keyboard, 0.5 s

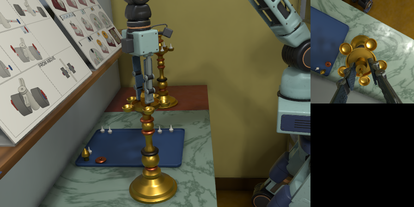R -53 304 881, 0 100 -1, 56 0 -83, 34. Base. Camera 630, -3 36 93, 100 7 0

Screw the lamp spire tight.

> q25 z5
